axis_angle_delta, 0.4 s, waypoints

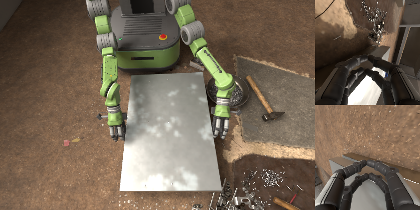R 706 -85 121, 60 5 -80, -80 -4 -60, 0, tips 18 -8 146, 18 5 146, -18 9 148, -18 -4 146. L 693 395 120, 83 -12 -54, 55 -1 84, 0, tips 18 7 146, 18 -6 146, -18 -16 151, -18 0 145. Camera 994 170 951, -49 -8 -87, -3 100 -7

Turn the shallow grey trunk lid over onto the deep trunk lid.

right position: -0.1 1.4 -1.3; rotation: 0.69 0.55 -0.46 1.3; thumb: 0.0 0.3 -0.1; index: 0.0 -0.3 -0.2; middle: 0.0 -0.9 -0.4; ring: 0.0 0.4 -0.2
left position: 0.1 -1.3 -1.5; rotation: -0.52 0.83 0.20 2.7; thumb: 0.0 -0.2 -0.1; index: 0.0 0.4 -0.2; middle: 0.0 1.7 -0.6; ring: 0.0 0.0 0.0
